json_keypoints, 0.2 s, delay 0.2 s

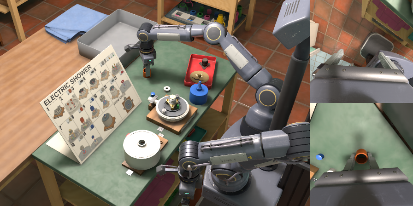R 659 -176 31, 0 0 -100, 73 -69 0, 39. L 130 370 113, 0 0 -100, 42 -91 0, 110. Base. Camera -177 1031 1277, 39 -59 -71, -84 -55 0
{"right": {"points": [658.6, -176.3, 151.1, 637.3, -156.0, 31.2, 679.9, -196.3, 31.1]}, "left": {"points": [129.9, 370.1, 232.7, 157.0, 311.0, 112.7, 102.3, 428.9, 112.6]}, "base": [0.0, 0.0, 0.000]}

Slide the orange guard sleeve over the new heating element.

{"right": {"points": [657.2, -175.4, 155.9, 638.1, -157.3, 35.9, 675.8, -193.3, 35.8]}, "base": [0.1, 0.1, 0.001]}
